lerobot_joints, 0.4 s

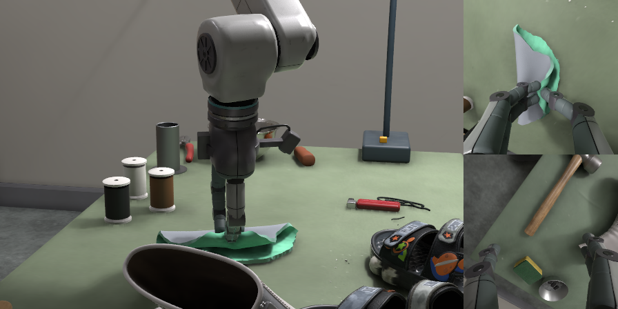R joints 84 3 -84 63 71 -86 -30, 677 35 144, 0 0 -100, 0 100 0, 126, tips 0 -75 146, 12 74 147, -12 74 147. L joints 9 96 -41 96 -93 55 -19, 336 569 41, -15 8 -98, 89 -43 -17, 0, tips 0 8 143, 12 -8 145, -12 -9 145. Torso joints 172. Camera 1051 92 367, -80 54 -26, 56 83 0
{"right_j1.pos": 84.1, "right_j2.pos": 2.6, "right_j3.pos": -84.3, "right_j4.pos": 63.2, "right_j5.pos": 71.2, "right_j6.pos": -85.7, "right_j7.pos": -29.6, "right_grip.pos": 100, "right_thumb_x.pos": 0.0, "right_thumb_y.pos": -74.9, "right_thumb_z.pos": 145.6, "right_index_x.pos": 11.5, "right_index_y.pos": 73.6, "right_index_z.pos": 146.7, "right_middle_x.pos": -11.5, "right_middle_y.pos": 73.6, "right_middle_z.pos": 146.7, "left_j1.pos": 9.3, "left_j2.pos": 95.9, "left_j3.pos": -40.6, "left_j4.pos": 96.4, "left_j5.pos": -93.1, "left_j6.pos": 54.7, "left_j7.pos": -19.0, "left_grip.pos": 0, "left_thumb_x.pos": 0.0, "left_thumb_y.pos": 8.4, "left_thumb_z.pos": 143.4, "left_index_x.pos": 11.5, "left_index_y.pos": -7.9, "left_index_z.pos": 145.3, "left_middle_x.pos": -11.5, "left_middle_y.pos": -8.6, "left_middle_z.pos": 145.1, "t1.pos": 171.6}

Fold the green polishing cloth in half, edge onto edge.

{"right_j1.pos": 84.1, "right_j2.pos": 2.6, "right_j3.pos": -84.3, "right_j4.pos": 63.1, "right_j5.pos": 71.2, "right_j6.pos": -85.7, "right_j7.pos": -29.7, "right_grip.pos": 100, "right_thumb_x.pos": 0.0, "right_thumb_y.pos": -74.9, "right_thumb_z.pos": 145.6, "right_index_x.pos": 11.5, "right_index_y.pos": 73.6, "right_index_z.pos": 146.8, "right_middle_x.pos": -11.5, "right_middle_y.pos": 73.6, "right_middle_z.pos": 146.8, "left_j1.pos": 9.4, "left_j2.pos": 95.1, "left_j3.pos": -40.1, "left_j4.pos": 96.0, "left_j5.pos": -93.7, "left_j6.pos": 55.3, "left_j7.pos": -18.9, "left_grip.pos": 0, "left_thumb_x.pos": 0.0, "left_thumb_y.pos": 3.6, "left_thumb_z.pos": 141.4, "left_index_x.pos": 11.5, "left_index_y.pos": -3.2, "left_index_z.pos": 143.4, "left_middle_x.pos": -11.5, "left_middle_y.pos": -4.1, "left_middle_z.pos": 143.1, "t1.pos": 171.7}
